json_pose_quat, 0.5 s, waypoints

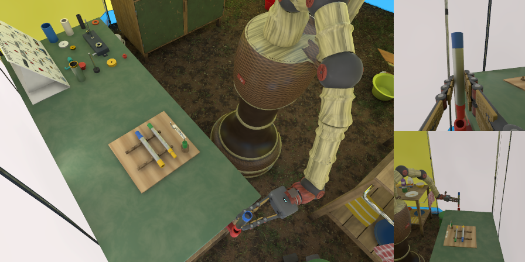R 565 562 136, 100 -7 0, -7 -100 0, 23. Base. Camera 798 630 1000, -26 -44 -86, -88 48 2
{"arm": {"position": [0.565, 0.562, 0.136], "rotation": [0.024, 0.707, -0.022, 0.706], "gripper": 0.023}, "base": [0.000, 0.000, 0.000]}

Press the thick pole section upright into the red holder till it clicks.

{"arm": {"position": [0.566, 0.564, 0.101], "rotation": [0.024, 0.707, -0.022, 0.707], "gripper": 0.000}}
